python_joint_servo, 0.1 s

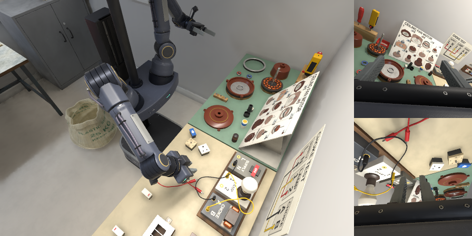R joints 10 37 -15 73 31 66 76, 580 -288 146, 23 56 -79, -93 38 0, 24. L joints 55 -16 -42 139 69 89 60, 237 386 283, 99 -13 -7, -9 -90 43, 110. Torso joints 455. Base. Camera 751 -560 876, -39 47 -79, 80 60 -4
right.servo_j([0.181, 0.653, -0.266, 1.280, 0.541, 1.153, 1.326])
right.gripper.move(0.024)
left.servo_j([0.952, -0.279, -0.741, 2.421, 1.213, 1.556, 1.039])
left.gripper.move(0.110)
torso.move(0.455)
base.move(0.000, 0.000, 0.000)

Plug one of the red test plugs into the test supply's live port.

right.servo_j([0.339, 0.651, -0.184, 1.447, 0.786, 0.970, 1.186])
left.servo_j([0.951, -0.280, -0.739, 2.422, 1.215, 1.553, 1.039])
